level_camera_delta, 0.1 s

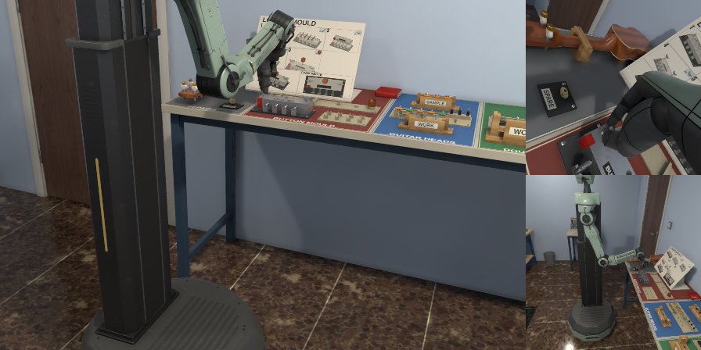R 13 482 1886, 0 100 0, -24 0 97, 1, tips 19 41 148, 21 70 150, 8 54 76, -13 51 68. Base. Camera 555, 1 40 92, 100 -2 0

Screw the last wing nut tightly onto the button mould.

R500504500500500500499t502517494i503481493m500500500r500500500 B500500500
